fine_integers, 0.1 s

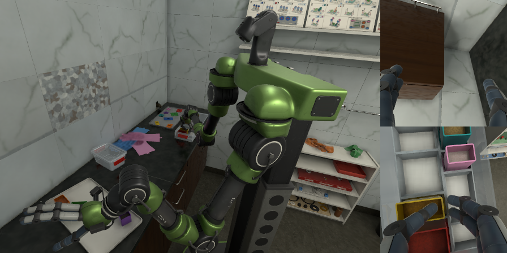R 184 -795 53, -23 -24 -94, -89 44 10, 15, tips 0 -18 145, 12 14 146, -12 14 147. L 615 359 400, 96 26 -14, -11 -13 -98, 126, tips 0 75 145, 12 -74 147, -12 -74 147. Base. Camera 321 691 866, -9 -88 -46, -100 7 6
18356,-79512,5334,14960,-23746,1190,1531,0,-1815,14532,1152,1404,14617,-1151,1447,14661,61452,35924,39998,-15074,10377,-10234,12610,0,7517,14544,1151,-7405,14655,-1151,-7405,14655,0,0,0

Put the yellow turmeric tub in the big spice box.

18272,-79422,5657,14973,-23747,1131,1987,0,-2259,14680,1152,1417,14613,-1151,1403,14655,61457,35865,40022,-15083,10371,-10244,12610,0,7519,14543,1151,-7410,14652,-1151,-7410,14652,-8,-11,2
